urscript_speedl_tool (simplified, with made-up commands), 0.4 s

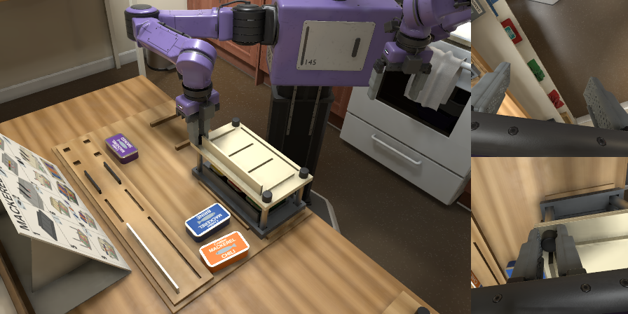R -68 616 760, 0 100 -2, 76 1 65, 20. L 405 499 807, 0 100 0, 100 0 4, 94. Base. Camera 757, 3 67 74, 100 -4 0

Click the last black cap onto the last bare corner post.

right: speedl(in_tool([0.002, 0.000, -0.040, 0.00, 0.01, 0.00]), a=5)
right: rq_move(170)
left: speedl(in_tool([0.000, 0.000, 0.000, 0.00, 0.00, 0.00]), a=5)
left: rq_move(0)
set_base([0.000, 0.000, 0.000])
